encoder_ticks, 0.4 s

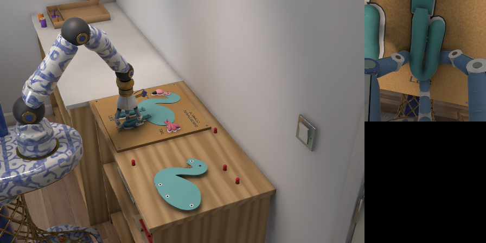R joints 7 32 26 118 -22 36 137, 444 102 31, -2 1 -100, -22 -98 0, 46, tips 0 -33 146, 26 15 146, -27 14 146. Torso joints 519. Base. Camera 45 -1510 1151, 31 77 -56, 92 -38 -2
2133,2410,2345,3393,1794,2452,3602,46,0,-33,146,26,15,146,-27,14,146,519,0,0,2048

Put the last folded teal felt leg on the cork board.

2130,2413,2343,3394,1791,2448,3604,31,0,-27,145,23,10,145,-25,11,145,519,0,0,2048
